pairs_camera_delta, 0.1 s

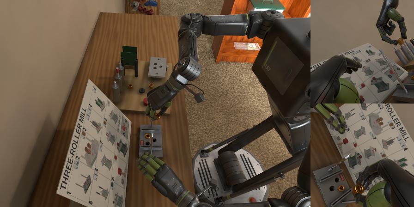R 8 43 869, -11 57 82, -87 35 -36, 14, tips 15 33 123, 24 64 125, 5 60 124, -10 43 56, -22 41 51. L -8 223 785, -57 -7 82, 44 82 37, 96, tips 15 12 123, 21 -106 124, 4 -106 125, -13 -107 122, -28 -104 102. Base. Camera 839, 5 -67 -74

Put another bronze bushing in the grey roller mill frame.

R: position x=-5 y=+45 z=+26 rotation rx=+0.1 ry=-0.1 rz=+0.8 grip=-14 thumb thumb_x=+3 thumb_y=+26 thumb_z=-10 index index_x=-3 index_y=-17 index_z=-6 middle middle_x=+0 middle_y=-10 middle_z=-5 ring ring_x=+0 ring_y=+0 ring_z=+0 little little_x=+1 little_y=+0 little_z=+1 | L: position x=+0 y=-1 z=+0 rotation rx=-0.1 ry=+0.0 rz=+0.0 thumb thumb_x=+0 thumb_y=+0 thumb_z=+0 index index_x=+0 index_y=+0 index_z=+0 middle middle_x=+0 middle_y=+0 middle_z=+0 | base forward=+0 left=+0 turn_left=+0.0
